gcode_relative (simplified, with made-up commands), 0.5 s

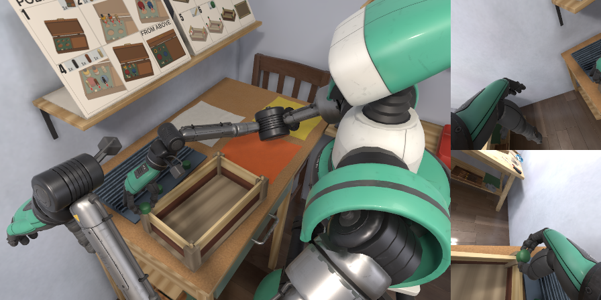R 539 78 908, -2 3 -100, 71 70 0, 20, tips 15 30 124, 24 66 125, 6 64 125, -10 43 56, -22 42 51. L 522 322 1111, 0 0 -100, -100 0 0, 96, tips 15 12 123, 21 -106 124, 4 -106 125, -13 -107 122, -28 -104 102. Base. Camera 146 525 1585, 25 -72 -65, -94 -33 0

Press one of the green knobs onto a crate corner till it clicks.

T1 G91 G1 X0.0 Y0.1 Z-8.7 A0.0 B0.0 C0.0 S5.3
T1 M100 (thumb) -0.5 -4.1 2.0
T1 M100 (index) 0.1 2.2 1.1
T1 M100 (middle) 0.3 2.6 0.8
